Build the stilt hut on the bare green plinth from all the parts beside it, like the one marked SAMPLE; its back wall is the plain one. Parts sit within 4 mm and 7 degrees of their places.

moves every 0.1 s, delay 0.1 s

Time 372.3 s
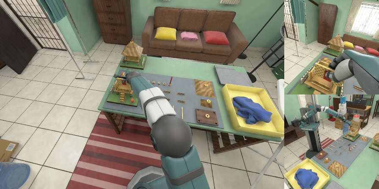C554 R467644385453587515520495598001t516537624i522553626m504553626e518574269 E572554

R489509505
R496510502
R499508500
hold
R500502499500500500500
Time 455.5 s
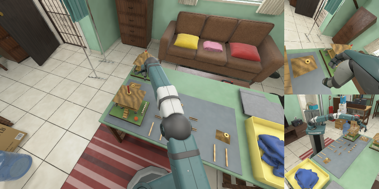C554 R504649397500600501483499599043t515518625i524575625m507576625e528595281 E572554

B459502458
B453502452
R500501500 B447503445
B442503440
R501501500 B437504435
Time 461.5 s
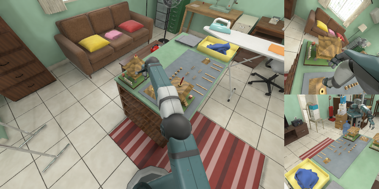C554 R507648398501600501484499599043t515518625i524575625m507576625e534595284 E572554

R524521505500501502500i500501500
R529529505499502502500
R535538505499503502500
R539543505499503502500
R540546505500503502500
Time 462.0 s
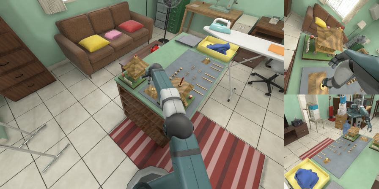C554 R516662399500600500489500599044t515517625i524576625m507577625e537597285 E572554

R538545505500503502500
R535540505500503502500
R530533504500502501500
R522523503
R515516503
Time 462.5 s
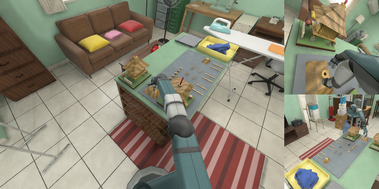C554 R527681400500600500495500600044t515517625i524576625m507577625e542607287 E572554

R511509503
hold
hold
hold
R509506504
R509510504
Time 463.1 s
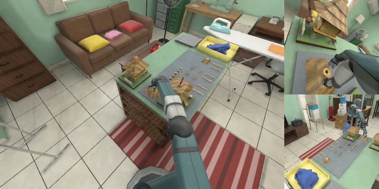C554 R528684400500600500495500600044t515517625i524576625m507577625e543610287 E572554

R509512504
R510510503500500502500
R510507503
hold
hold
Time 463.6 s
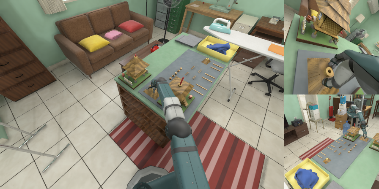C554 R527688400500600500496500600044t515517625i524576625m507577625e542614288 E572554

Rt501507500i500494500m500494500
Rt501513500i500488500m500488500
Rt500513500i500488500m500488500
Rt500511500i500489500m500489500
Rt500504498i499498499m500498499
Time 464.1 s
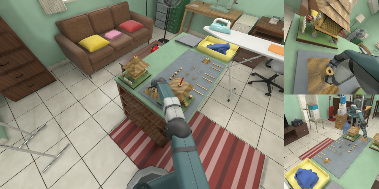C554 R527688400500600500496500600023t515528625i524565626m507566625e542614288 E572554

Rt501509497i499497499m499497498
Rt501516495i498494498m499494497
Ri499493498
Rt502516495i499491497m500492497
hold
Ri499492498
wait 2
R510495503
R510487503
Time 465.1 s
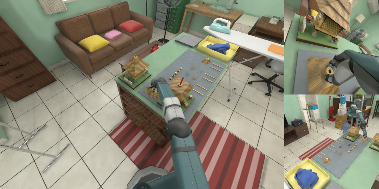C554 R527688400500600500496500600020t515530624i524564625m506564625e542614288 E572554

R506473501500498501500
R502461497500497501500
R496452493500497501500
R493449490499497501500
R492447490499496501500
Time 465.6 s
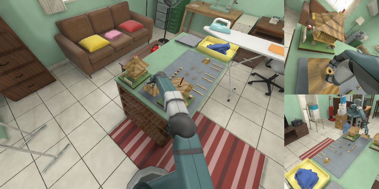C554 R523671398500600501493499600020t516530624i524564625m506564625e541600286 E572554

R492447490499496501500
R492447490499496502500
R492448489499496502500
R493451490
R496457492500496501500
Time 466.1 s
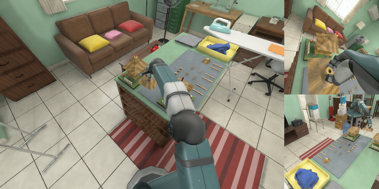C554 R513644392500600500488500599020t516530624i524564625m506564625e538580279 E572554

R501469496t500515496
R505481498
R508491501499499502500
hold
hold
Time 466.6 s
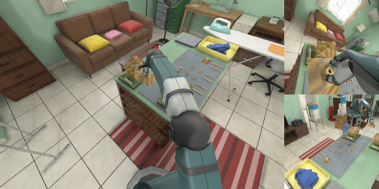C554 R509631389500600500486500599020t515529624i524564625m506564625e536574275 E572554

hold
R512501502
B504500501
B510500502
B518500503
B526500504
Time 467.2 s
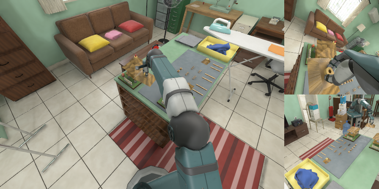C554 R509632389500600500486500599020t515529624i524564625m506564625e536574275 E572554

B534500505
B541500506
B548500507
Rt502516495i498491497 B554500508
B559501509
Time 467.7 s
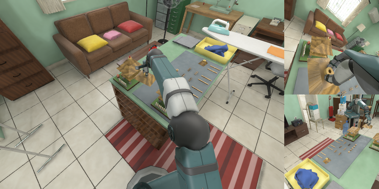C554 R509632389500600500486500599020t515529624i524564625m506564625e536574275 E572554

B563501510
B568501510
B571501509
B574501510
B576501513
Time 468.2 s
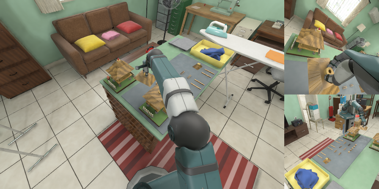C554 R509632389500600500486500599020t515529624i524564625m506564625e536574275 E572554

B580500507
B577500510
B574501513
B572501513
B570501510
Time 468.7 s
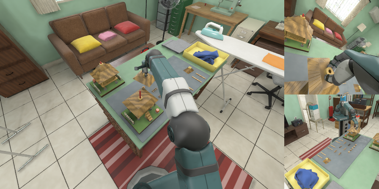C554 R506632388499600500485500599020t515529624i524564625m506564625e530574273 E572554

B567501509
B563501509
B559500508
B554500507
B548500507
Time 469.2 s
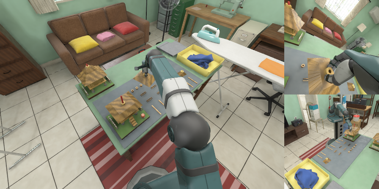C554 R505633388499600500485500599020t515529624i524564625m506564625e529574273 E572554

B541500507
B533500505
B527500505
B519500503
B511500502
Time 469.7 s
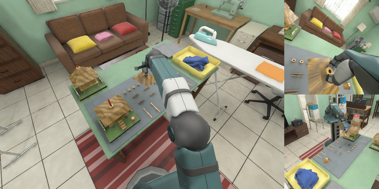C554 R505633388498600500485500599020t515529624i524564625m506564625e529574273 E571554

B505500501
B506500505
B512500512
B520501520
B527501528
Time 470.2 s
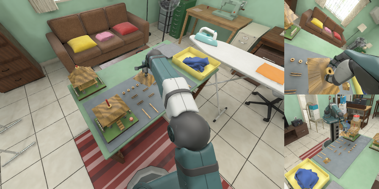C554 R506632388499600500485500599020t515529624i524564625m506564625e530574273 E572554

R499500499 B535501534
B542502540
B548502547
R500501500 B554503553
B559503558
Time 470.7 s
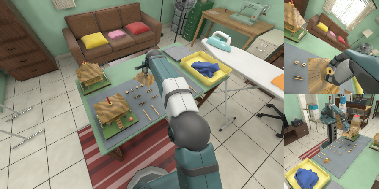C554 R505632387498600500485500599020t515529624i524564625m506564625e529574273 E572554

B564504563
B568504565
B572505569
R500501500 B573505571
B575505573
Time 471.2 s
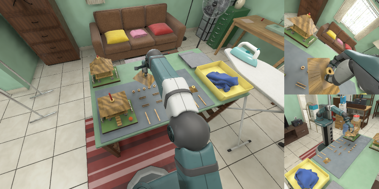C554 R505632388498600500485500599020t515529624i524564625m506564625e530574273 E572554

B576505574
B576506575
B575506574
B574505571
B572505567
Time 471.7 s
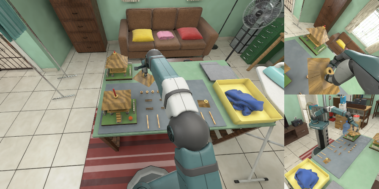C554 R505633388498600500485500599020t515529624i524564625m506564625e529574273 E571554

B569505566
B564504563
R499500499 B560504558
B555503553
B550503548
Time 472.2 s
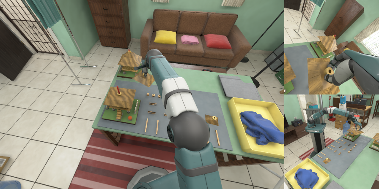C554 R505633387498600499485500599020t515529624i524564625m506564625e529574273 E572554

R501501500 B543502541
B536502535
B529502527
B522501520
R500500500 B514501511
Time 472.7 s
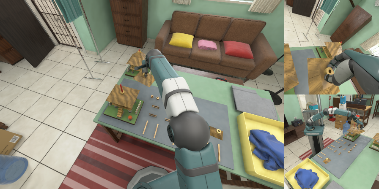C554 R505633387498600500485500599020t515529624i524564625m506564625e529574273 E571554

R502500500 B506501505
R500500499
hold
hold
hold
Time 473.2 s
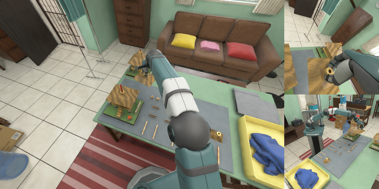C554 R506632388499600500485500599020t515529624i524564625m506564625e530574273 E572554

hold
hold
hold
hold
R496497497500499500500 B500500500
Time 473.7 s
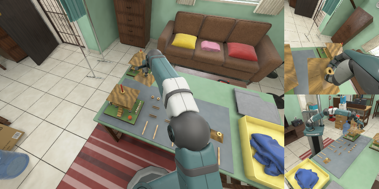C554 R506632388499600500485500599020t515529624i524564625m506564625e530574273 E572554

R490493493
R481486488500497500500
R473480483500496500500
R465475478500494500500
R460473474500493500500
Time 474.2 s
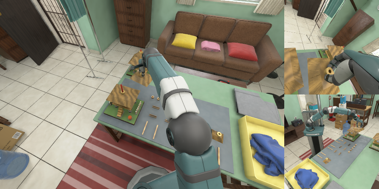C554 R499627383498600500481500598020t515529624i524564625m506564625e527570269 E572554

R456476472500493500500
R454482472500492500500
R454490472500492500500
R457497473499493500500
R466508479499495500500
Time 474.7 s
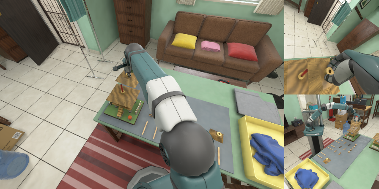C554 R477617370499600500468500595020t515529624i524564625m506564625e521561261 E572554

R477516486500496500500
R488518493
R495514497
R498509498
R499505499
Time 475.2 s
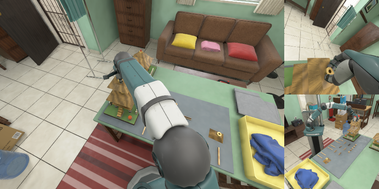C554 R467623364498600499462500593020t515529624i524564625m506564625e517560258 E572554

hold
R500501500500500500500
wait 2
R500501499
R500502499
R500504500
